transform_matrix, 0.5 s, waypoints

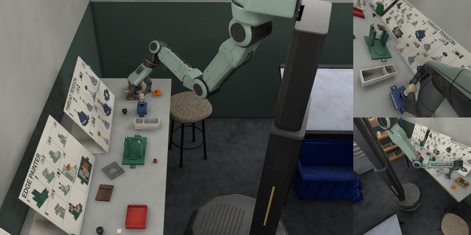R 604 -168 96, -1 0 -100, 64 77 -1, 9, tips 21 36 129, 25 74 131, 8 54 76, -14 52 68. Base. Camera -103 1222 1313, 26 -70 -66, -94 -34 -1
matrix: -0.768 0.640 -0.012 0.604 0.640 0.768 -0.001 -0.168 0.009 -0.009 -1.000 0.096; gripper: 0.009; thumb: 0.021 0.036 0.129; index: 0.025 0.074 0.131; middle: 0.008 0.054 0.076; ring: -0.014 0.052 0.068
base: 0.000 0.000 0.000

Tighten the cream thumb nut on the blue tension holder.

matrix: -0.137 0.991 -0.005 0.600 0.991 0.137 0.001 -0.170 0.002 -0.005 -1.000 0.096; gripper: 0.000; thumb: 0.024 0.053 0.121; index: 0.027 0.056 0.121; middle: 0.008 0.053 0.077
